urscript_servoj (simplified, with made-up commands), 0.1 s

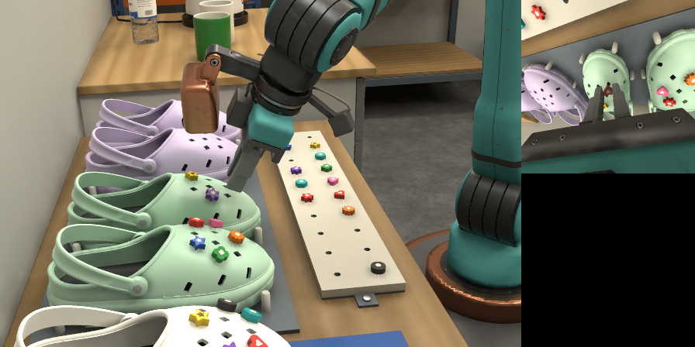R joints -60 3 106 -29 67 55, 463 505 98, 45 -11 -89, -22 95 -23, 16. Camera 264 1239 446, 20 -89 -41, -98 -21 -3
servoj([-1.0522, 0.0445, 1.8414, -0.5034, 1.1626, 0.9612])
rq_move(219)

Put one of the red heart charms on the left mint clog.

servoj([-1.0460, 0.0515, 1.8482, -0.5050, 1.1481, 0.9614])
rq_move(255)
